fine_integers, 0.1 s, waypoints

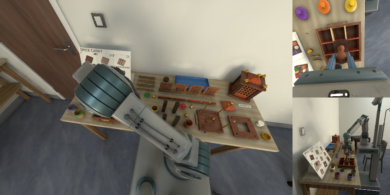R 330 494 140, -1 0 -100, -100 4 1, 32. Base. Head 9 56. Camera -7 162 738, 55 9 -83, 16 -99 0
33009,49392,13971,21688,-22618,-136,3250,0,0,0,1630,9776

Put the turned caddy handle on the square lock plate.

33039,49293,13844,13512,-28316,-182,2268,-1,0,1,1593,9783
